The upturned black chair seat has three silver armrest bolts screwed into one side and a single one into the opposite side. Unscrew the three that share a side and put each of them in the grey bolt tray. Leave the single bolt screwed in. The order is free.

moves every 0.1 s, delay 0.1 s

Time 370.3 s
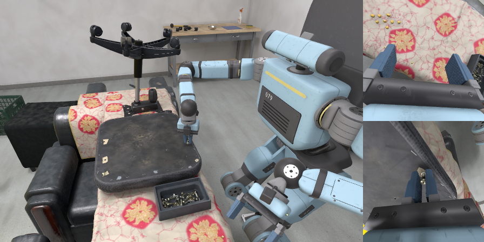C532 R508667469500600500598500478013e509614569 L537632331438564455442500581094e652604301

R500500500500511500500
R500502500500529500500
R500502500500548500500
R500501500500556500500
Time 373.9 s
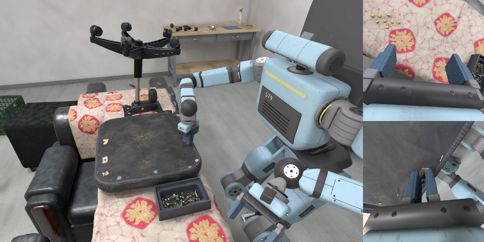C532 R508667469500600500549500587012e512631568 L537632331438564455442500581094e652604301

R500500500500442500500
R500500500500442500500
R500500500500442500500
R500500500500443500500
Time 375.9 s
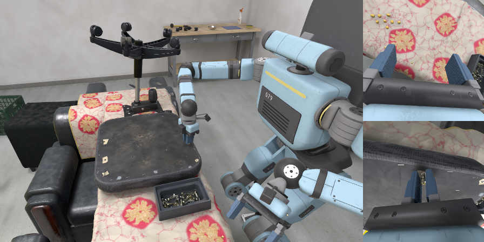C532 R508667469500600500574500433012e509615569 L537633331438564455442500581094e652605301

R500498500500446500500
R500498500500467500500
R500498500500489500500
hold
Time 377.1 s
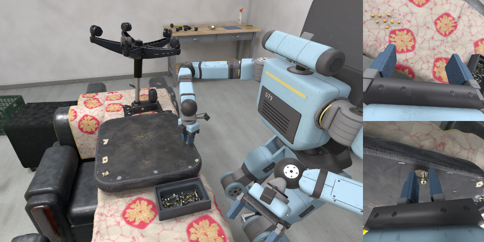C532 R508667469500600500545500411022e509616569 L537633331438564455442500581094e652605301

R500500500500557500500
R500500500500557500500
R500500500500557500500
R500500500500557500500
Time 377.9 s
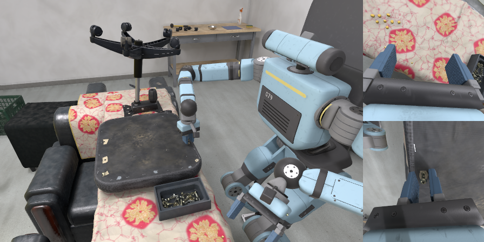C532 R508667469500600500403500474022e510621569 L537633331438564455442500581094e652604301

R500500500500557500500
R500500500500557500500
R500500500500557501500e500503500
R500500500500557500500
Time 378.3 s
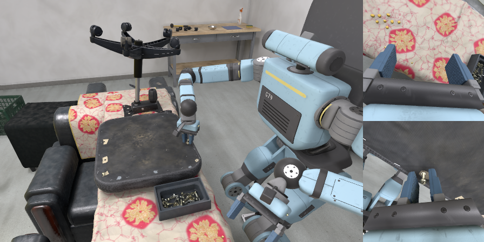C532 R508667469500600500419500558022e510624569 L537633331438564455442500581094e652604301

R500500500500557500500
R500500500500557500500
R500500500500557500500
R500500500501557500500
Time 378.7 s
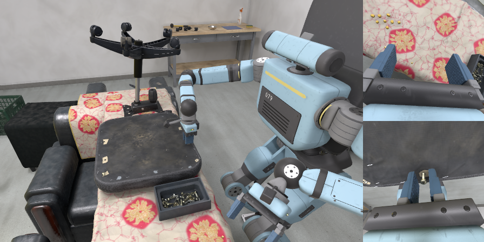C532 R507667469500600500494500600022e511627569 L537632331438564455442500581094e652605301

R500500500500557500500
R500500500500556500500
R500500500500557500500
R500500500500557500500
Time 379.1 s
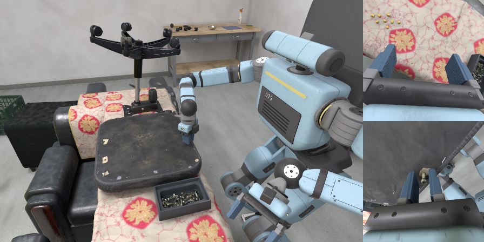C532 R507667469500600500573500568022e512632568 L537632331438564455442500581094e652605301

R500501500500553500478
R500500500500532500500
R501500500500510500500
hold
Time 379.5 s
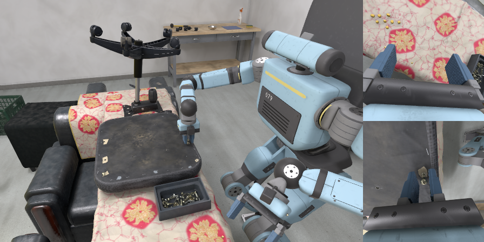C532 R508667469500600500597500524022e513635568 L537633331438564455442500581094e652605301

hold
hold
hold
hold
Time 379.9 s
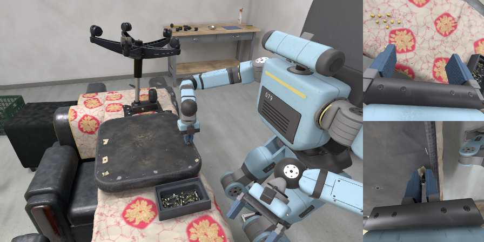C532 R508667469500600500597500524011e513635568 L537633331438564455442500581094e652605301

R500500500500496500500
R500500500500475500500
R500500500500454500500e497488501
R500500500500445500500
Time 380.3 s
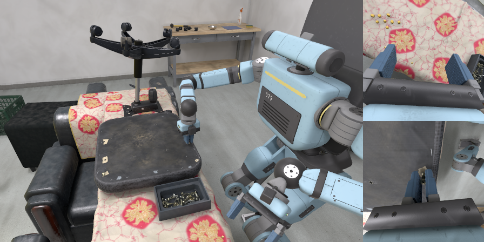C532 R508667469500600500582500558011e512632568 L537632331438564455442500581094e652605301

R500500500500442500500
R500500500500442500500
R500500500500443500500
R500500500500443500500
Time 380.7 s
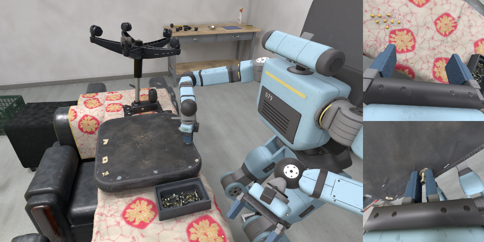C532 R508667469500600500506500600011e511628569 L537633331438564455442500581094e652605301

R500500500500442500500
R500500500500442500500
R500500500499442500500
R500500500499442500500
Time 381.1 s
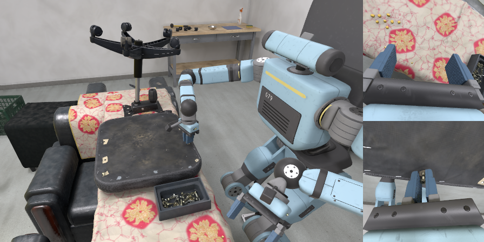C532 R508667469500600500426500567011e510625569 L537633331438564455442500581094e652605301

R500500500500442500500e498489500
R500500500500443500500
R500500500500443500500
R500500500500442500500
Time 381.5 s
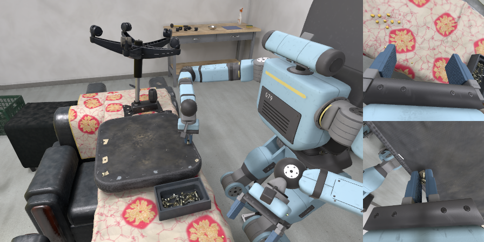C532 R508667469500600500401500484011e510621569 L537633331438564455442500581094e652605301

R500500500500442500500
R500500500500442500500
R500500500500442500500
R500500500500442500500
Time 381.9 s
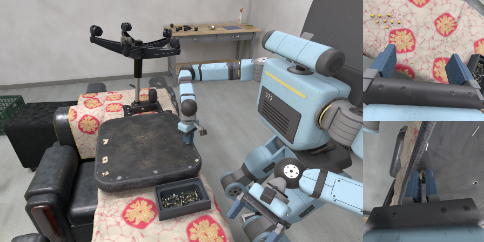C532 R508667469500600500451500413011e509618569 L537632331438564455442500581094e652605301

R500499500500442500500
R500499500500443500500
R500499500500443500500
R500499500500442500500e499490499
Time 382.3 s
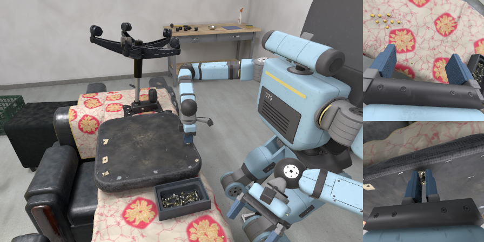C532 R508667469500600500537500407011e509616569 L537633331438564455442500581094e652605301

R500498500500442500500
R500498500500442500500
R500498500500446500500
R500498500500467500500
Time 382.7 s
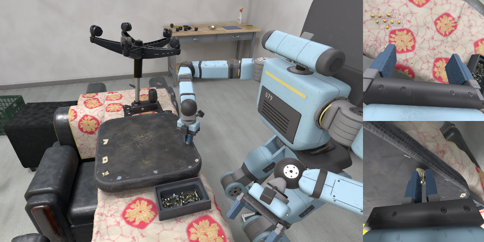C532 R508667469500600500595500470011e509613569 L537633331438564455442500581094e652604301

hold
hold
R500498500500500500500
R500498500500500500510
R500499500500504500500
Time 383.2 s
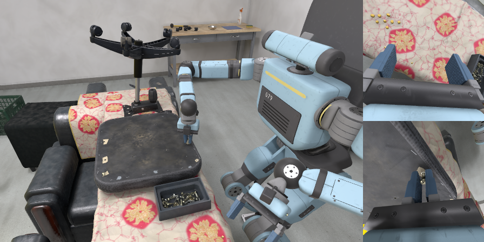C532 R508667469500600500598500479011e509613569 L537633331438564455442500581094e652604301

R500500500500511500500
R500500500500530500500
R500501500500548500500
R500501500500555500500
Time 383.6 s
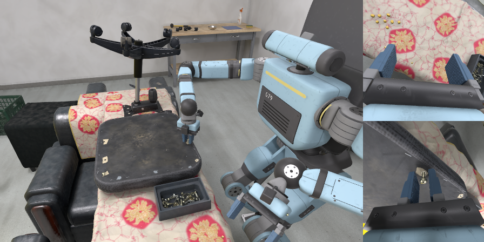C532 R508666469500600500579500438021e509614569 L537633331438564455442500581094e652604301

R500501500500557500500
R500500500500557500500
R500500500500557500500
R500500500500557500500e500501499
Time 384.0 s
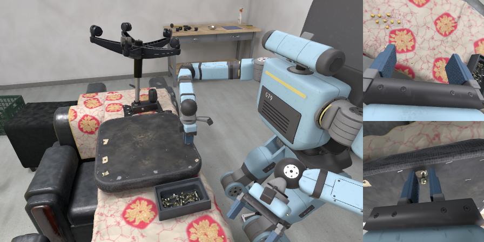C532 R507666469500600500502500400021e509617569 L537633331438564455442500581094e652604301

R500500500500557500500
R500500500500557500500
R501501500500557499500
R500500500500557500500
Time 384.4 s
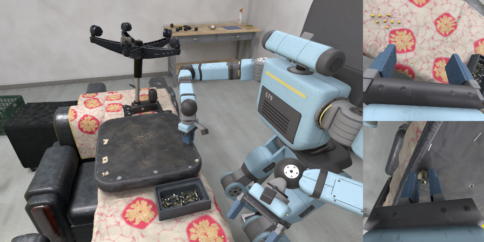C532 R508667469500600500424500435021e509619569 L537633331438564455442500581094e652605301

R500500500500557500500
R500500500500557500500
R500500500500557500500
R500500500500557500500
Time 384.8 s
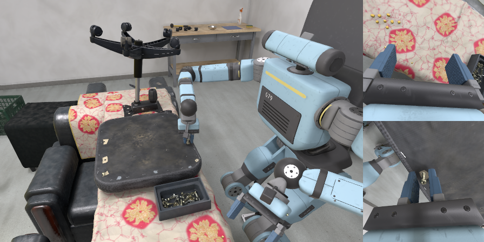C532 R508667469500600500402500517021e510622569 L537633331438564455442500581094e652605301

R500500500500557500500
R500500500500557500500
R500500500500557500500
R500500500501557500500e501505500
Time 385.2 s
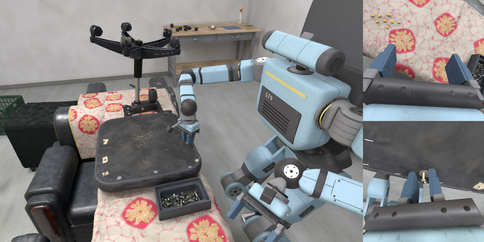C532 R508667469500600499452501588021e511626569 L537633331438564455442500581094e652605301

R500500500501557500500
R500500500500557500500
R500501500500557500500
R500500500500557500500
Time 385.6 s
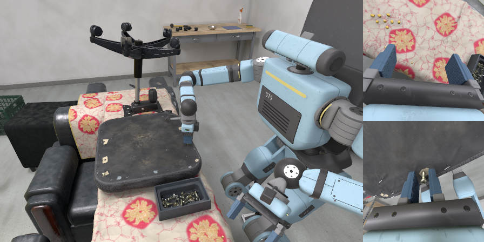C532 R508667469500600500537500593021e511629569 L537633331438564455442500581094e652604301

R500500500500557500500
R500500500500557500500
R500500500501552500479e501506498
R500500500500532500500
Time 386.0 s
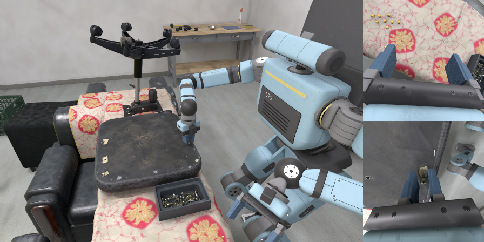C532 R508666469500600500595500533021e512633568 L537633331438564455442500581094e652604301

R500500500500511500500
hold
hold
hold
R500500500500495500500
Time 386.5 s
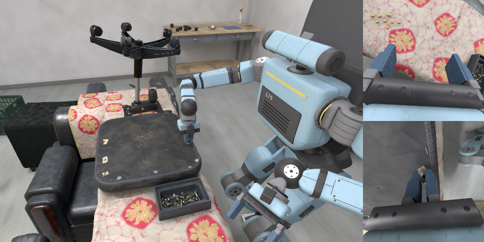C532 R508666469500600500597500523012e512634568 L537632331438564455442500581094e652604301

R500500500500475500500
R500500500500453500500
R500500500500444500500
R500500500500443500500
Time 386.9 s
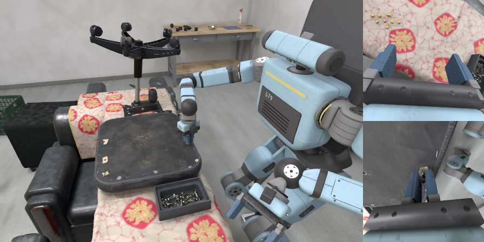C532 R508666469500600500566500575012e512631568 L537632331438564455442500581094e652604301

R500500500501443500500
R500500500500443500500
R500500500500442500500
R500500500500442500500
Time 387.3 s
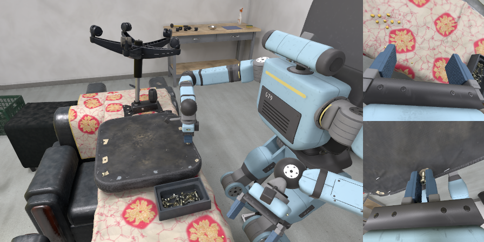C532 R508666469500600500484500599012e511627569 L537633331438564455442500581094e652604301

R500500500500442500500
R500500500500442500500
R500500500500442500500e498489500
R500500500500443500500
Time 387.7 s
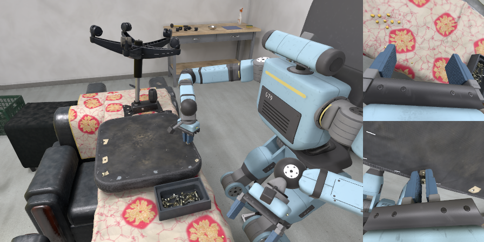C532 R508666469500600500413500549012e510623569 L537632331438564455442500581094e652604301

R500500500500442500500
R500500500500442500500
R500500500500442500500
R500500500500442500500
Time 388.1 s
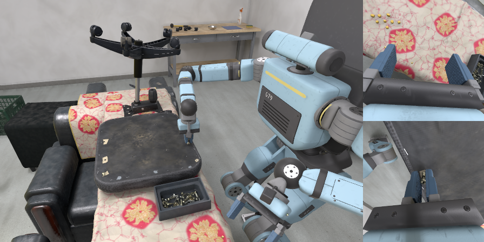C532 R508666469500600500408500462012e510620569 L537633331438564455442500581094e652604301

R500500500500442500500
R500500500499443500500
R500500500499443500500
R500500500500442500500
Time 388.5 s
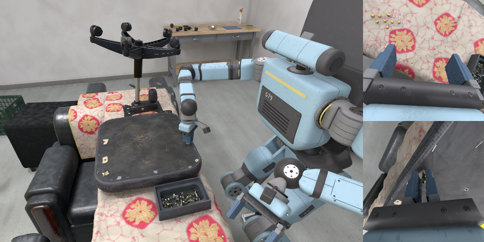C532 R508666469500600500472500404012e509618569 L537633331438564455442500581094e652604301

R500499500500442500500
R500499500500443500500e499492500
R500499500500442500500
R500499500500442500500
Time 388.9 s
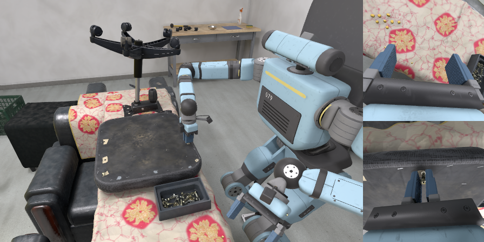C532 R508666469500600500558500418012e509615569 L537633331438564455442500581094e652605301

R500498500500442500500
R500498500500447500500
R500498500500467500500
hold
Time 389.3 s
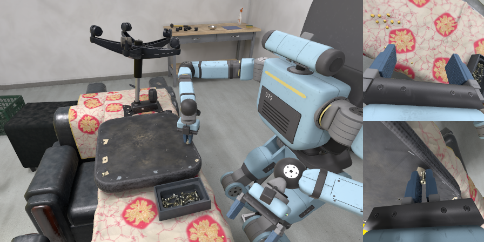C532 R508666469500600500597500478012e509614569 L537633331438564455442500581094e652605301

hold
hold
R500499500500504500510
R500500500500511500500
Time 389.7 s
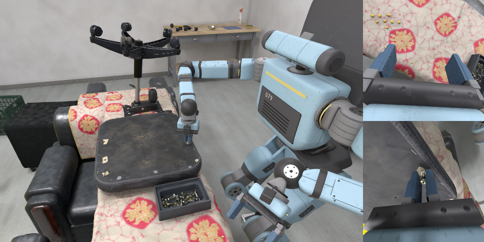C532 R508666469500600500597500476018e509614569 L537633331438564455442500581094e652604301

R500501500500530500500
R500501500500548500500e500501500
R500501500500555500500
R500500500500557500500
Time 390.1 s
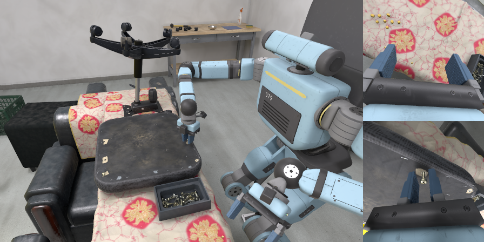C532 R508666469500600500564500423022e509614569 L537633331438564455442500581094e652605301

R500500500500557500500
R500500500500557500500
R500500500500557500500
R500500500500557500500
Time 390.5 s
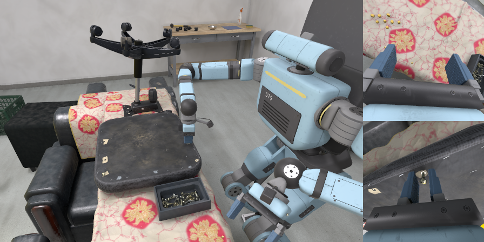C532 R508666469500600500480500402022e509617569 L537633331438564455442500581094e652605301

R500500500500557500500
R500500500500557500500
R500500500500557500500
R500501500500557500500e500502499
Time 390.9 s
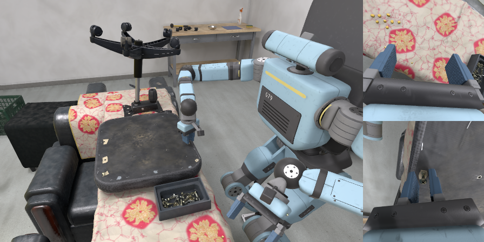C532 R508666469500600500412500453022e510620569 L537633331438564455442500581094e652605301

R500500500500557500500
R500499500500557500500
R500500500500557500500
R500501500500556500500
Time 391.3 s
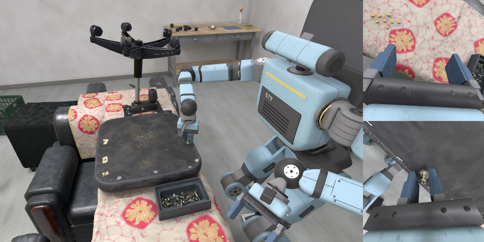C532 R507666469500600500408500539022e510622569 L537632331438564455442500581094e652605301

R500500500501557500500
R500500500501557500500
R500500500500557500500
R500500500500557500500
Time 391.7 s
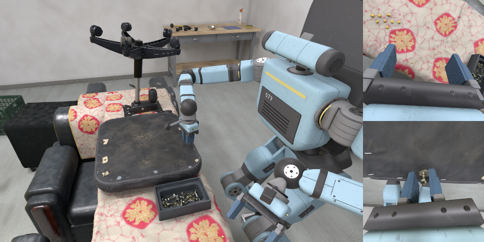C532 R508666469500600500472500596022e511626569 L537633331438564455442500581094e652605301

R500500500500557500500
R500500500500557500500
R500500500500557500500
R500501500501557500500
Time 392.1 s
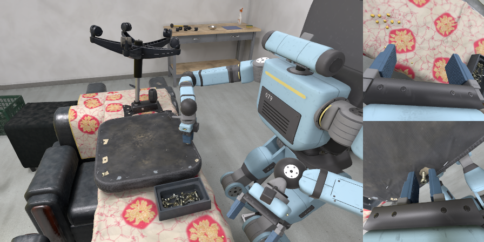C532 R508666469500600500557500582022e511630569 L537633331438564455442500581094e652605301

R500500500501557500500
R500500500500553500478
R500500500500532500500
R501501500500510500500
